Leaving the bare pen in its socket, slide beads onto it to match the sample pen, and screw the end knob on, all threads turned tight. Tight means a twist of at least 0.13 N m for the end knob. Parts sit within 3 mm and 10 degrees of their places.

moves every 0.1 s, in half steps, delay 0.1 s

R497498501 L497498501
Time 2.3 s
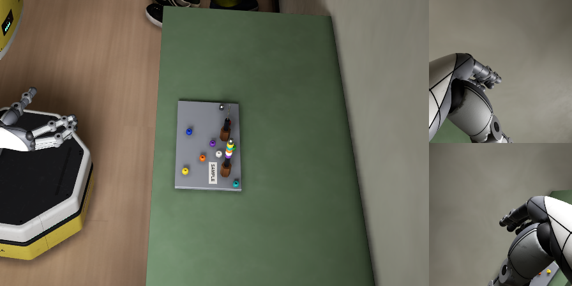C553 R436768468563493577578504437104t509490633i525612635m507613635r489613631e351850459 L495766580536497407407512464104t509510633i525388635m507387635r489387631e455816691

Li499500500m500502500
Li497500500m499521498r499511501
Li494500500m498547484r499545493
R499498504 Li493500500m500557458r500563468
Lm501539455r501551444
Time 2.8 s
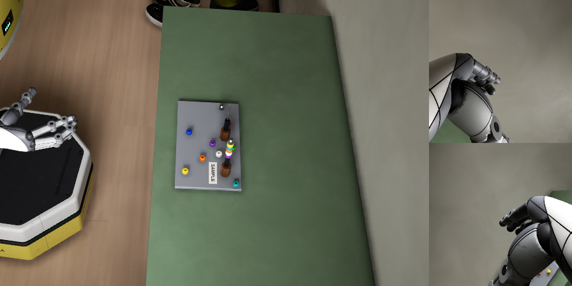C553 R436768468563493577578504437104t509490633i525612635m507613635r489613631e351850459 L495765579536497407407512464087t509510633i520388635m505426625r487421628e455816691

Lm502515469r502522451
Lm501504488
Lm500501493
Lm500500495r500500498
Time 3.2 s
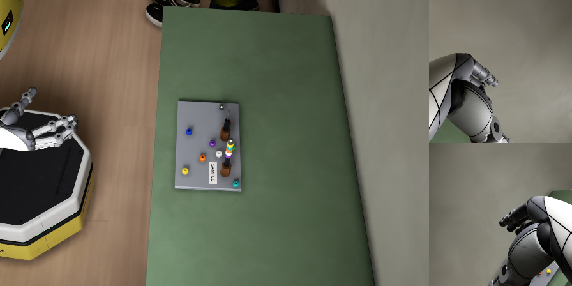C553 R436768468563493577578504437104t509490633i525612635m507613635r489613631e351850459 L495765579536497407407512464073t509510633i517389635m507453585r489457573e455816691

B501497500
B504490500
B508480500
B513469500
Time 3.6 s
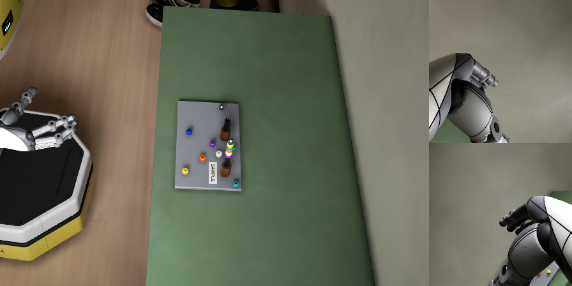C553 R436767467563493577578504437104t509490633i525612635m507613635r489613631e352850457 L495765579536496407407512464073t509510633i517389635m507453580r489457571e456816689

L500500494 B516460499
B519452499
B522445499
B525440500
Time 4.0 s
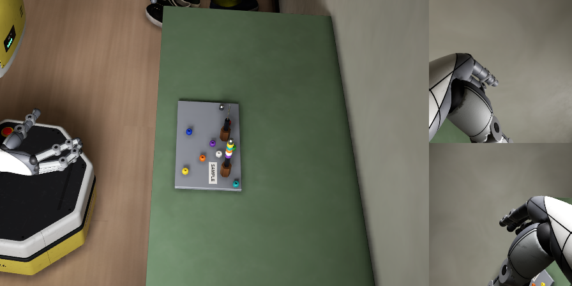C553 R442768447563493577578504437104t509490633i525612635m507613635r489613631e358850435 L501766559536497407407512464073t509510633i517389635m507453580r489457571e462816666

B526437500
B526435499
B526435499
B525438499
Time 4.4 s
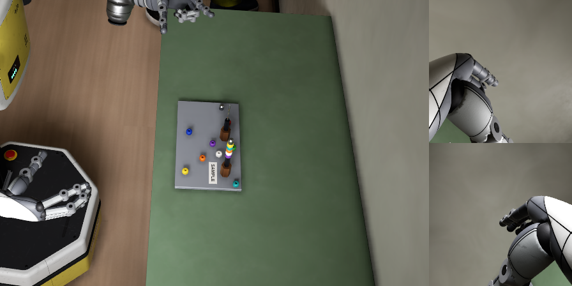C553 R449768423563493577577504437104t509490633i525612635m507613635r489613631e364850414 L508766535535497407407512464073t509510633i517389635m507453580r489457571e468816646

B524441500
B521446500
B519454500
B515463499
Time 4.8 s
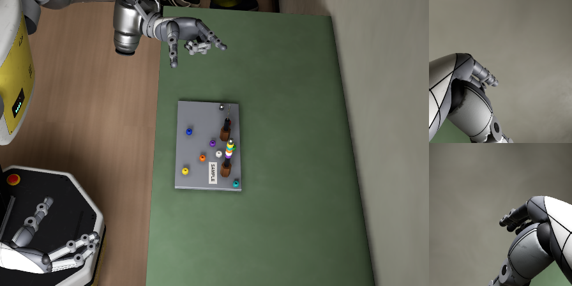C553 R456768397563493577577504437104t509490633i525612635m507613635r489613631e371850388 L515766508535497407407512465073t509510633i517389635m507453580r489457571e475816620

B511472499
B507481500
hold
hold
